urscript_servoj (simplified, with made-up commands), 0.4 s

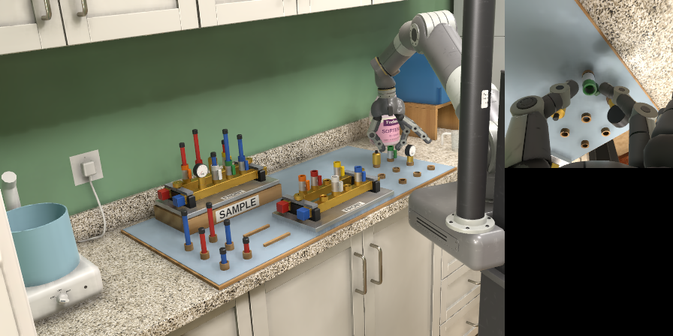R joints 7 49 -3 67 -23 77 81, 738 -113 951, -2 -5 -100, -34 -94 5, 31, tips 0 -28 175, 30 125 157, 0 26 178, -30 124 157. Torso joints 751. Camera -887 789 1502, 92 -23 -31, -27 -96 -9
servoj([0.1187, 0.8546, -0.0464, 1.1630, -0.3962, 1.3383, 1.4054])
rq_move(203)
set_thumb([0.000, -0.028, 0.175])
set_index([0.030, 0.125, 0.157])
set_middle([0.000, 0.026, 0.178])
set_ring([-0.030, 0.124, 0.157])
set_torso([0.751])

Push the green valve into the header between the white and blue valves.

servoj([0.1203, 0.8552, -0.0444, 1.1620, -0.3977, 1.3373, 1.3976])
rq_move(241)
set_thumb([0.000, -0.017, 0.175])
set_index([0.030, 0.124, 0.157])
set_middle([0.000, 0.014, 0.178])
